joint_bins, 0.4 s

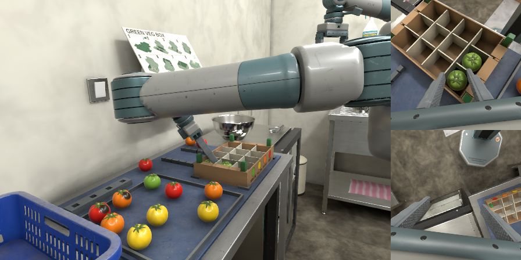R joints 124 49 -93 112 -60 102 -114, 490 -255 380, 0 0 -100, 0 100 0, 128. L joints 83 57 -93 95 -65 70 -73, 581 266 75, -13 -50 -85, -97 25 0, 54. Torso joints 768. Base. Camera -190 709 405, 87 -43 -24, -45 -89 -5

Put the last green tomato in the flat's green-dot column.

128 128 128 129 128 128 129 255 141 141 130 132 137 144 124 116 129 128 128 128
